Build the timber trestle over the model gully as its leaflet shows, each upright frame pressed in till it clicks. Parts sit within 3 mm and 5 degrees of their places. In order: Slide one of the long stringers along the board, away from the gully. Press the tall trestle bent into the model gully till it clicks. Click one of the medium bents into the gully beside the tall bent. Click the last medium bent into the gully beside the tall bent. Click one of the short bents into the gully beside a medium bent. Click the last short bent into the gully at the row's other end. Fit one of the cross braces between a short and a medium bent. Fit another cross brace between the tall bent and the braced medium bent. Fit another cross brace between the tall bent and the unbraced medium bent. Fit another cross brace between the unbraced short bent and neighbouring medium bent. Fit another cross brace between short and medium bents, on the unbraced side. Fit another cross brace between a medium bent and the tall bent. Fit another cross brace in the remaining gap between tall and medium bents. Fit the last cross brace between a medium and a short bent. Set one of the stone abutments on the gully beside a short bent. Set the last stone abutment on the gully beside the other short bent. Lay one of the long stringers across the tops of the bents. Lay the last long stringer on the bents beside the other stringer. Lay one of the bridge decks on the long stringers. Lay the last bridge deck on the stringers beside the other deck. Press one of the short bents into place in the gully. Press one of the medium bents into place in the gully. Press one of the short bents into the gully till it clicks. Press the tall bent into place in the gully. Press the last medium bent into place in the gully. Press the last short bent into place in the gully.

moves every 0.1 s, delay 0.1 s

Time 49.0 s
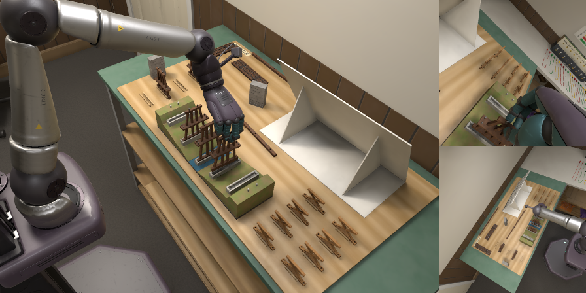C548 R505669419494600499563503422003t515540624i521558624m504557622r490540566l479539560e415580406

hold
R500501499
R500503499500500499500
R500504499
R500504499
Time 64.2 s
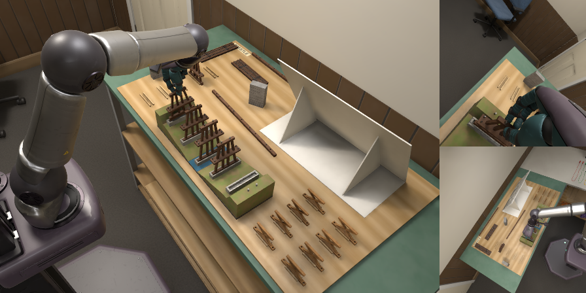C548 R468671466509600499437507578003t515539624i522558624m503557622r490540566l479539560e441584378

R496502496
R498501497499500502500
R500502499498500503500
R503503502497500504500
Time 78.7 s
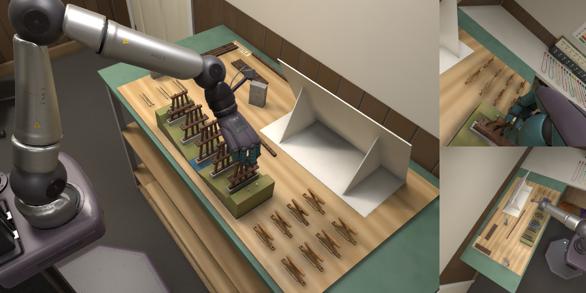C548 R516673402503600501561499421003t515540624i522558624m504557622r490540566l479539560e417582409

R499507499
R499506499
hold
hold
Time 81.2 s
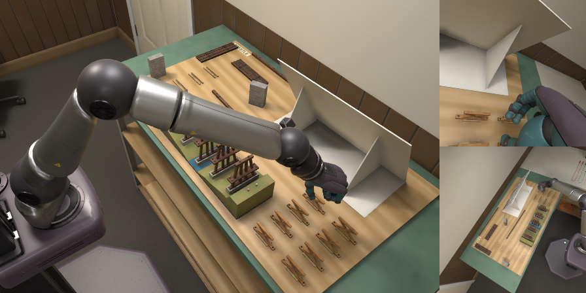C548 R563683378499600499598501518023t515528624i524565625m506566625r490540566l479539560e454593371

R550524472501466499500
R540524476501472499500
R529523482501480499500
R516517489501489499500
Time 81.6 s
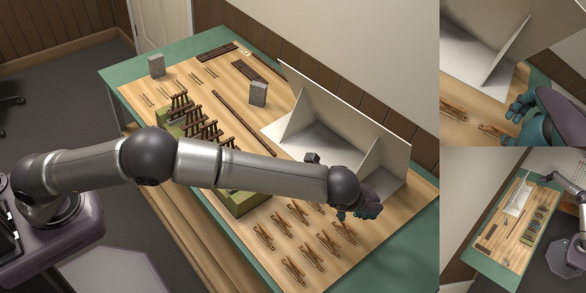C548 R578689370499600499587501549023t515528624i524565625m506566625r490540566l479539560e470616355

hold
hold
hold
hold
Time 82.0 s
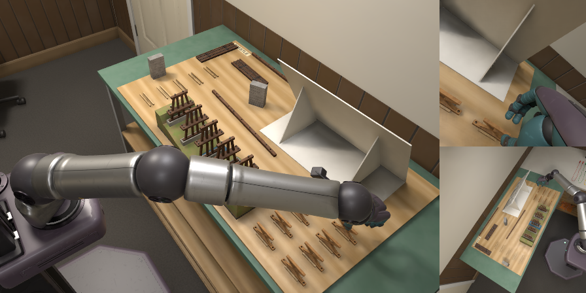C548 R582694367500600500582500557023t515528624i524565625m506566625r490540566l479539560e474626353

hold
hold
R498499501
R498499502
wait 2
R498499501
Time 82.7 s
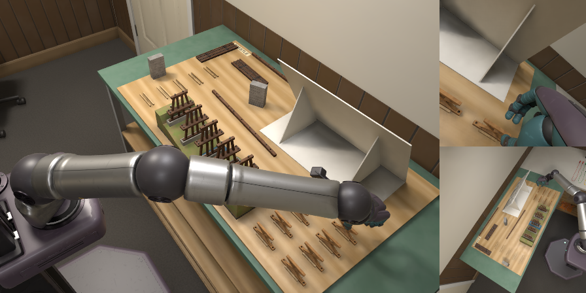C548 R582694367500600500582500557023t515528624i524565625m506566625r490540566l479539560e474626353

hold
hold
R498506500i500501500m500501500
R498513500t501505499i500499500m500499500r500500499l500500499
R498519500t500501500i500501500m500501500r500501500l500501500
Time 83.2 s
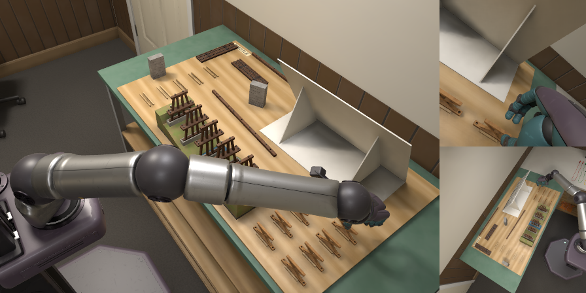C548 R582694368500600500582500557023t515528624i524565625m506566625r490540566l479539560e474625353

R499518500t500505499i500498500m500498500r500500499l500500499
R499512501t501509498i499495499m500496499r500500497l501501498
R499506501t501513496i499493498m500494498
Rt500495501i500501500m500500501r500500501l500500501
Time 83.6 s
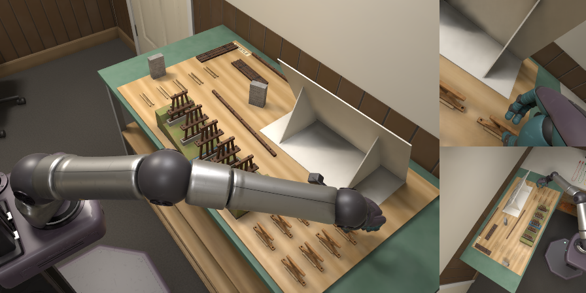C548 R582700368500600500582500557015t515534623i523563625m506564625r490540565l479539558e475628352

Ri501504501
hold
Rm500501500
hold
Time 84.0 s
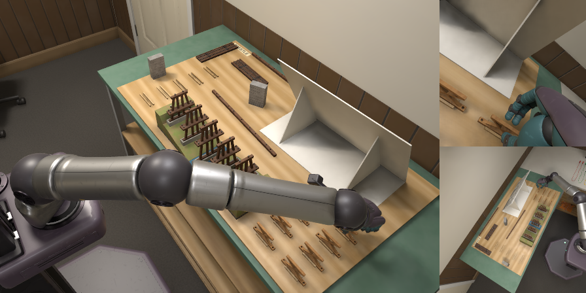C548 R582701368500600500582500557019t515530624i524564625m506564625r490540566l479539559e475628352

hold
hold
hold
Rt499504501i498497500m499496500
hold
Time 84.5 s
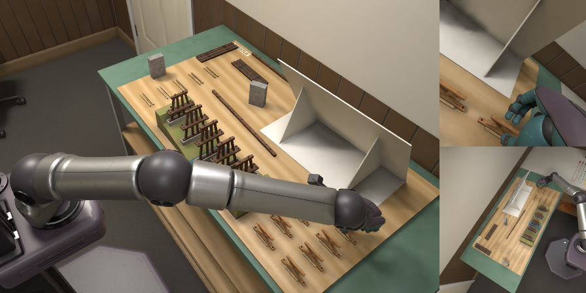C548 R582701368500600500582500557020t515529624i524564625m506564625r490540566l479539559e475628352

R498499500t500505500m499496499
Rt501508499i499497500m499495499
Rt501508499i500497500m499495499
Rt501506499i500497500m499496499
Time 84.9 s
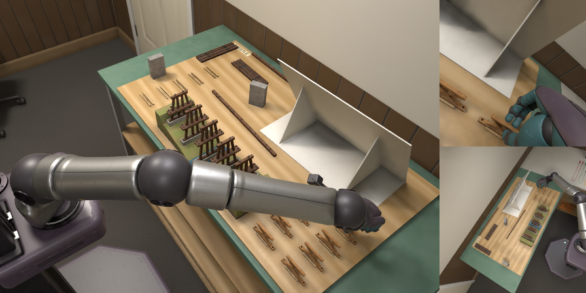C548 R582701368500600500582500557008t515537624i521560625m505558624r490540566l479539559e475628352

R499499500t501504499i500496499m500495498
Rt501506499i499496499m500495498
Rt500509498i499496499m500494497
Rt500510497m500494497
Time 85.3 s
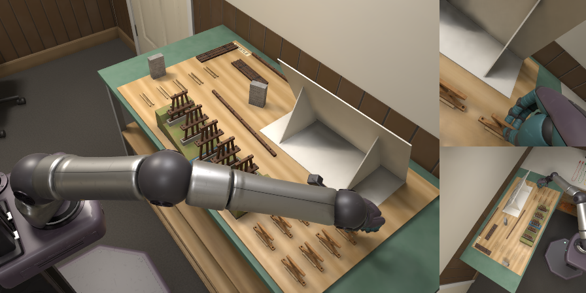C548 R582701368500600500582500557003t516539625i521557625m504556624r490540566l479539559e475628352

Rt500511497
Rt500511496i501496499
hold
hold
hold
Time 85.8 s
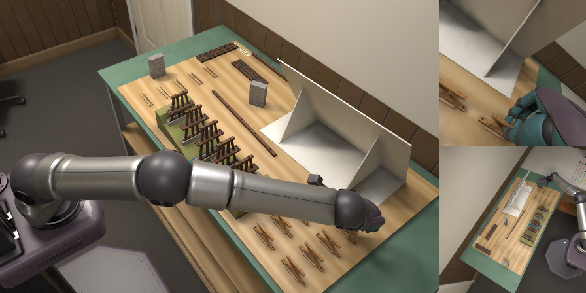C548 R582701368500600500582500557002t515540624i522557625m504556624r490540566l479539559e475628352

R499490500499500500500
R499481500
R499474500
R498474500
R498481500t499503499i498494498m501495498
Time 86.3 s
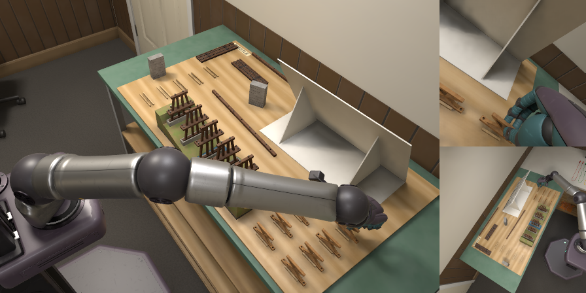C548 R582698368500600500582500557001t515540624i522557625m504556624r490540566l479539559e475626353

Rt498504498
Rt499507497
Rt499511496i499494498m500495498
Rt500514495
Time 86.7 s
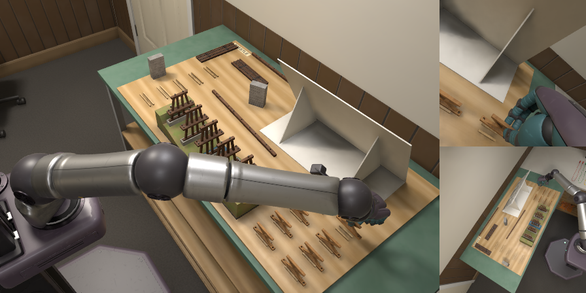C548 R582692368500600499582500557002t515538624i521555625m504554623r490540566l479539559e474624353

Ri500494497m500494497
R495495503
R488489509
R477481517500499500500
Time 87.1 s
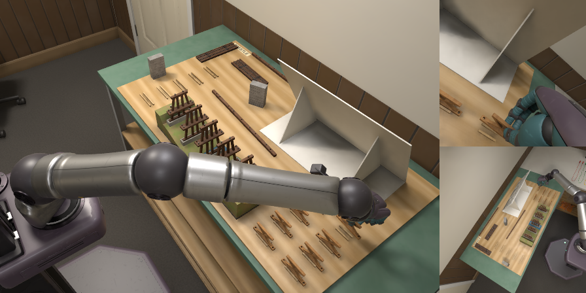C548 R582692368500600499582500557001t515538624i520555624m504554623r490540566l479539559e474624353

R465474525501499501500
R456469531
R450467535501498501500
R447467537500498501500
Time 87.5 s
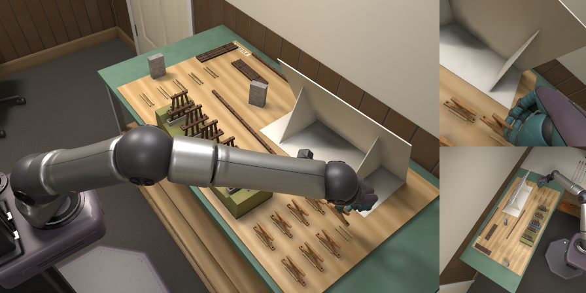C548 R573685375499600500582500558001t515538624i521555624m504554623r490540566l479539559e467611354

R446469537500498502500
R446471538500498502500
R445474539
R444477540501498502500
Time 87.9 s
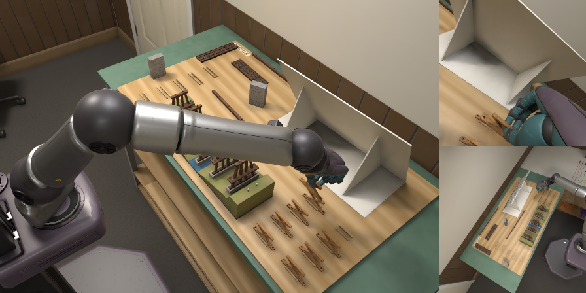C548 R556675387498600500580501560001t515538624i521555624m504554623r490540566l479539559e453596357

R443480540501498502500
R443484540
R443488541500498502500
R446495538500498502500
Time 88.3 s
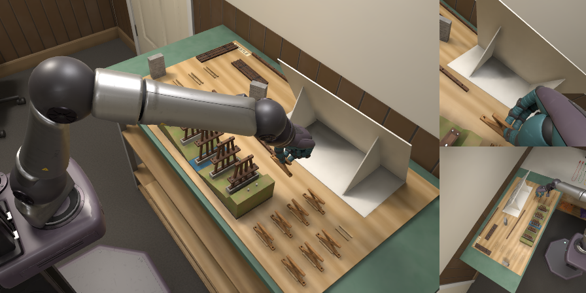C548 R540669398497600501579502561001t515538624i521555624m504554623r490540566l479539559e439585363

R452502533500498502500
R463511526
R475517517
R485518509
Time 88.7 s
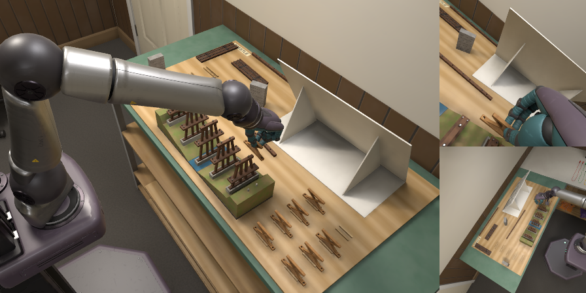C548 R522668412495600501578503563001t515538624i521555624m504554623r490540566l479539559e428579368

hold
hold
hold
hold
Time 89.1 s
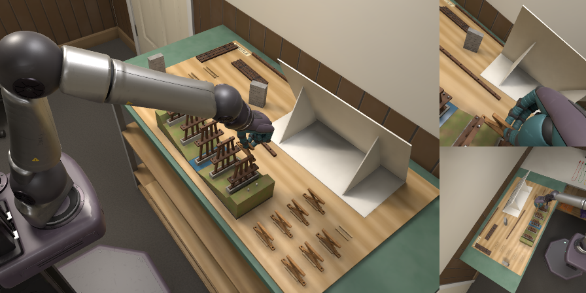C548 R519673414495600501578504563001t515538624i521555624m504554623r490540566l479539559e428579368

hold
hold
R500500499
R500500498
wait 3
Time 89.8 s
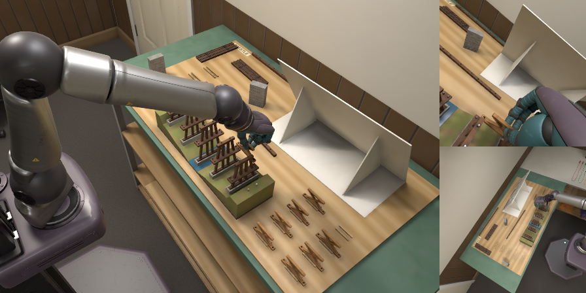C548 R519673414495600501578504563001t515538624i521555624m504554623r490540566l479539559e428579368

R499502500500499500500
R499504500500498499500
R499505500
R499505499
R499505499500499500500
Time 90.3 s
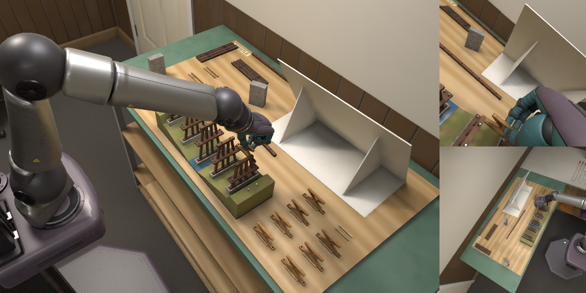C548 R519674414495600501577503564001t515538624i521555624m504554623r490540566l479539559e429580368

R499505499
R499506500
R499506500
hold
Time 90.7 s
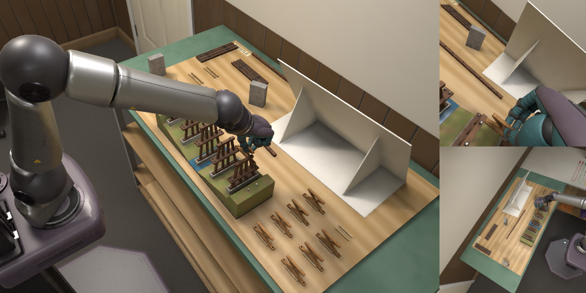C548 R519676414495600501576503565001t515538624i521555624m504554623r490540566l479539559e430580367

hold
R499500499
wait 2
Rt499502500i500498500m500498500
Rt500499500i500499500m500499500
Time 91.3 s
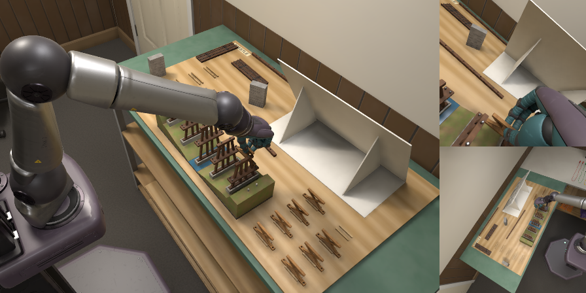C548 R519677414495600501576503565001t515538624i521555624m504554623r490540566l479539559e431580367

Rt500498500i500502500m500502500
R499498499t500497500i500504500m500505500
R501489499t500493499i500509500m500509500
R504479497i502507500m501507501
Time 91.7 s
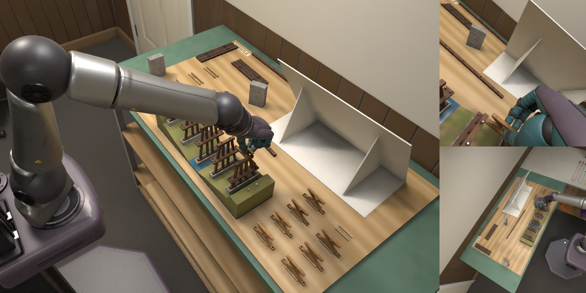C548 R519677414495600501576504565006t514535625i521557624m504556623r490540566l479539559e431580367

R514473492500501499500i502504501m502505502
R526473486t500498500i502501501e506503495
R540482479500502499500e521510491
R550493474500503498500i501500500m501501500e532516489
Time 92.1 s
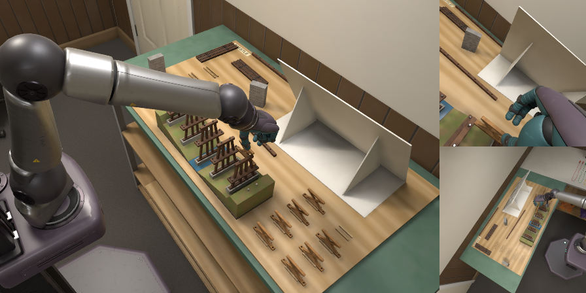C548 R521671413495600501577503564020t514529624i523564625m505563625r490540566l479539559e430580367

R556505471499504498500e540522489
R557515470e543526489
R555523471499503498500
R553528472500503498500
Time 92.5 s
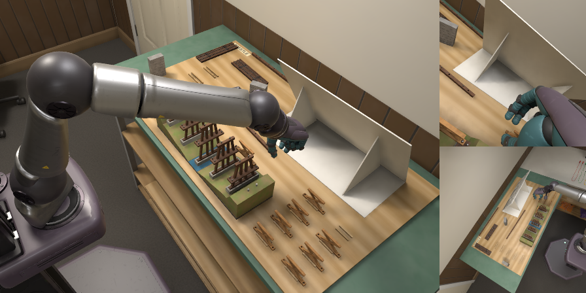C548 R540670403497600500579502561021t515528624i524564625m507565625r490540566l479539559e442586363

R550533474500503497500
R546537476500503497500
R539538480
R530536484500502498500
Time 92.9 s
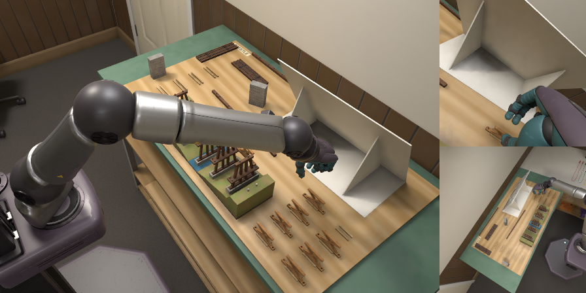C548 R557680395499600500581501559021t515528624i524564625m507565625r490540566l479539559e456597360

R520532490
R511527494
R505518497
hold
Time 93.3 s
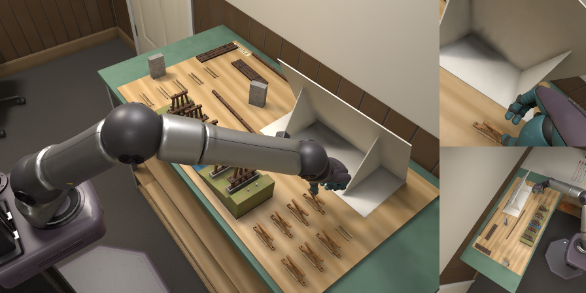C548 R565690390500600500582500558021t515528624i524564625m507565625r490540566l479539559e464606358

hold
hold
R498500500
hold
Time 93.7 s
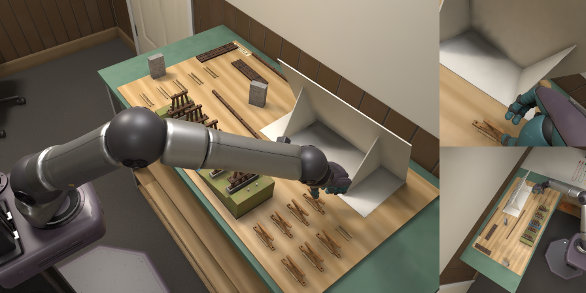C548 R566694390500600500582500558021t515528624i524564625m507565625r490540566l479539559e465608358

R498503500
R499510500
R499516500
R499519500
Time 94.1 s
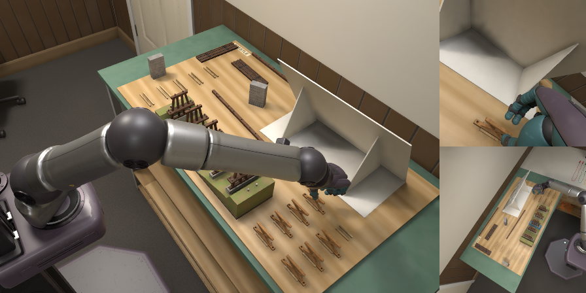C548 R566696390500600500582500558021t515528624i524564625m507565625r490540566l479539559e465608358

R498516500
hold
hold
hold
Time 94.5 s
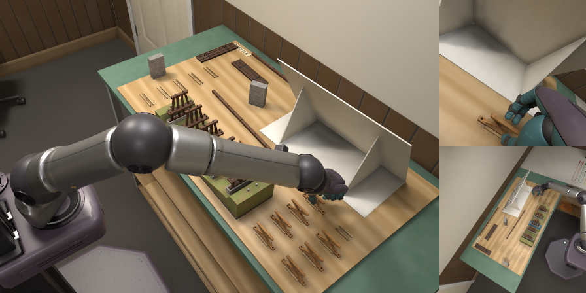C548 R566701390500600500582500558021t515528624i524564625m507565625r490540566l479539559e467610357

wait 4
R499499501
hold
hold
Rt500504501i498497500m499496500
hold
Rt500505500m499496499
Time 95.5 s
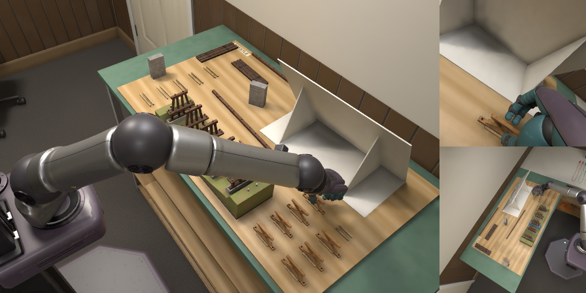C548 R566701390500600500582500558017t515530625i523563625m506563625r490540566l479539559e467610357

Rt501507500i499497500m499495499
Rt501507499i500497500m499495499
Rt501507499i500496500m499495499
Ri500495499m499495498
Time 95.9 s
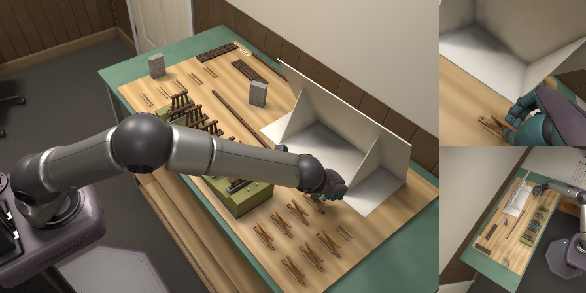C548 R566701390500600500582500558005t515538624i522559625m505557624r490540566l479539559e467610357

Rt501506499i499495499m499494498
Rt501509498i499494498m500494497
Rt501511497i499494498m501494497
Rt500512497i500494498
Rt500512496
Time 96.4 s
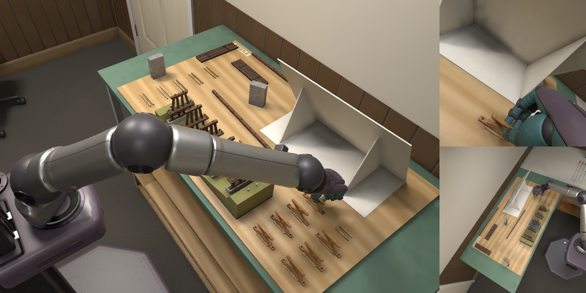C548 R566701390500600500582500558002t515539625i521555625m504555624r490540566l479539559e467610357

Ri500494498m501494497
hold
R499494500
R499485500
R499477500
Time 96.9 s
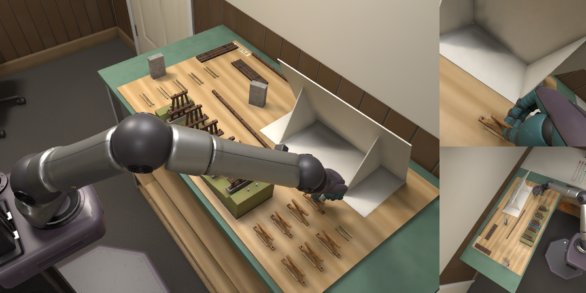C548 R566700390500600500582500558001t515539625i522555625m505555624r490540566l479539559e467610357

R499474500
R499478500
R499486500
hold
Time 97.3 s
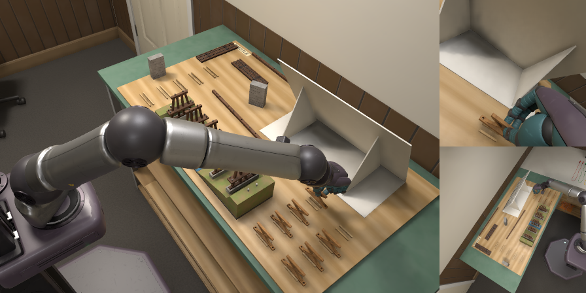C548 R566693390501600500582500557001t515539625i522556625m505555624r490540566l479539559e465607358

hold
hold
hold
R492492505
R484484510
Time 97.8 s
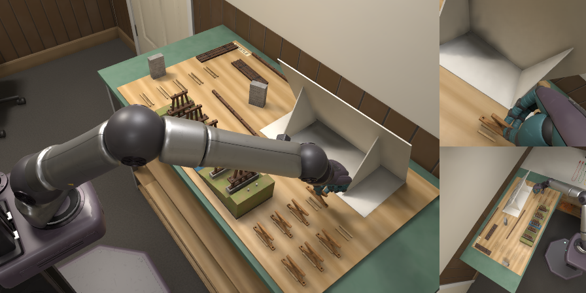C548 R566692390500600500582500558001t515539625i522556625m505555624r490540566l479539559e464607358

R472475518499500501500
R463469524499499501500
R457465529
R454464530499499501500
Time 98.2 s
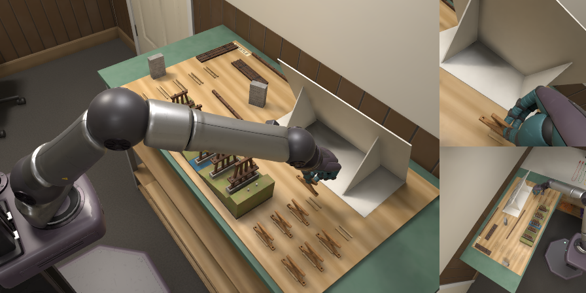C548 R557684396500600499582500558001t515539625i522556625m505555624r490540566l479539559e458600361

R452464531499499501500
R451466532499498501500
R450468533
R449470534499498501500
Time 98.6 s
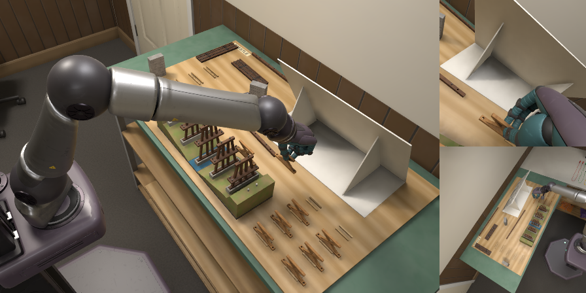C548 R542673406499600498581501559001t515539625i522556625m505555624r490540566l479539559e445588366

R448473535
R447476535499498501500
R446480536
R447483535499499501500
